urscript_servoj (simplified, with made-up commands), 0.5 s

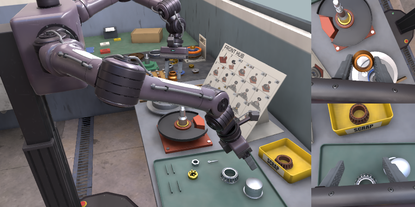R joints 93 62 -121 87 -35 -9 -67, 593 -384 77, 49 1 -87, 1 -100 0, 78. L joints 107 26 -110 93 -64 31 39, 466 38 210, -18 -29 -94, -85 53 0, 42. Torso joints 820. Base. Camera 200 -1010 705, 15 85 -50, 98 -21 -7
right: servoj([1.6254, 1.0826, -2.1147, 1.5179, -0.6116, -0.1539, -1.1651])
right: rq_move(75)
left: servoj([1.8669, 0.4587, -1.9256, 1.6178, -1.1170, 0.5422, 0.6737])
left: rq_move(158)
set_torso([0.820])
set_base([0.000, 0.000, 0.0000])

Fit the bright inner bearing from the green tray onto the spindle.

right: servoj([1.6252, 1.2063, -2.1178, 1.6890, -0.6336, -0.2583, -1.1332])
left: servoj([1.8668, 0.4579, -1.9263, 1.6151, -1.1172, 0.5438, 0.6716])
left: rq_move(177)
set_base([0.000, 0.000, 0.0002])
